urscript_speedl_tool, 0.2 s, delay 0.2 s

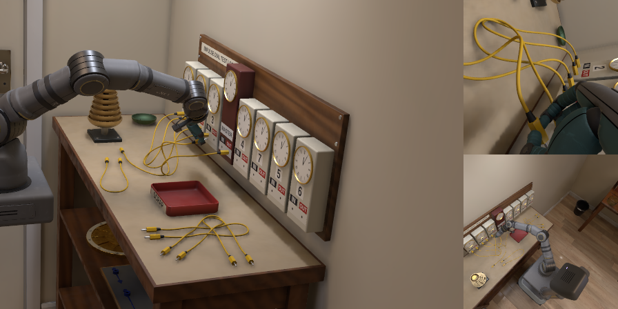R -25 658 1968, 43 88 18, -39 0 92, 1, tips 17 29 89, 16 46 91, 5 38 52. Base. Camera 760, 3 33 94, 100 -9 0

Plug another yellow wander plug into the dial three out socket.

speedl(in_tool([-0.021, 0.011, 0.024, 0.00, 0.00, 0.00]), a=5)
rq_move(255)
set_thumb([0.000, 0.000, 0.000])
set_index([0.000, 0.000, 0.000])
set_middle([0.000, 0.000, 0.006])
set_base([0.000, 0.000, 0.00])
